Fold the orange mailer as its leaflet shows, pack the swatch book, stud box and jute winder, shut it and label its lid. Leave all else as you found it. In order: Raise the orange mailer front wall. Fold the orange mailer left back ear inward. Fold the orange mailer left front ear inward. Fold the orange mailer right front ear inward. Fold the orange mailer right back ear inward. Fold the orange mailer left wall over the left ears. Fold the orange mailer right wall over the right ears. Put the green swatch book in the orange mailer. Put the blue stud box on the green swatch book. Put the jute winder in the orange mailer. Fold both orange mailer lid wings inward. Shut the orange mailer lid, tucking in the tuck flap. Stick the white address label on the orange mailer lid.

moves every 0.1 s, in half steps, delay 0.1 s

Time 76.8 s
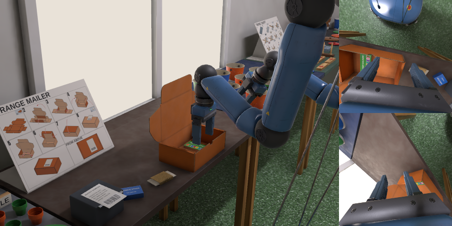C522 R574649646455584532532548419045e659622577 L528660575498600501452500412084e575622512

L399524430502456510500
L399524430502456508500
L399522430502456508500
L399520430501456511500
L401516429499458512500
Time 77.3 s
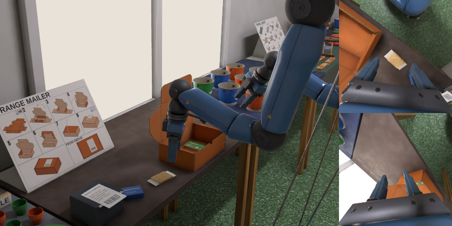C522 R574649646455584532532548419045e659622577 L500667557491600501492501400084e569622510

L400514428497460512500
L401518429497462512500
L414536439499468512500
L432550450498476510500
L461538469498486505500
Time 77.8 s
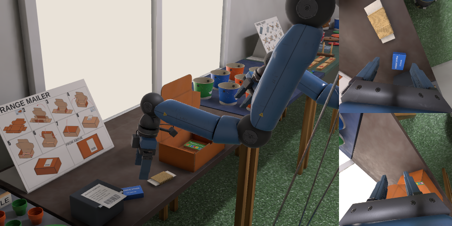C522 R574649646455584532532548419045e659622577 L475675539482598495526500403084e559619511

L483516488499494503500
hold
hold
L500500500
hold
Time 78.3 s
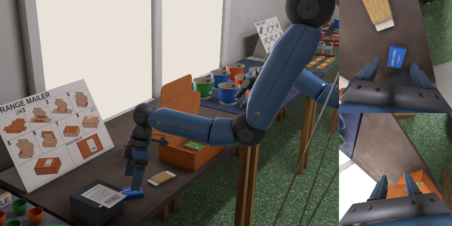C522 R575649646455584532532548419045e659622577 L471678536481598494530500405084e557619511

L499502498500500500490
L497518499
L496536500
L496542500
L497538499
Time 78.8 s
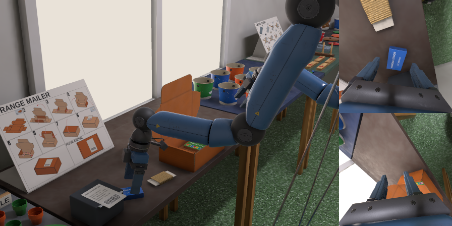C522 R574649646455584532532548419045e659622577 L471684536481598494530500405082e556618511

L497526499
L499514498500500500469
L500506500
L500504500
hold
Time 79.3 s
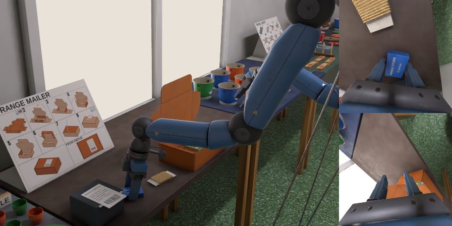C522 R574649646455584532532548419045e659622577 L470689536481598494530500405047e555618511

hold
hold
L502486499
L506466504501502502500
L521434526501512502500
L539412550500524500500
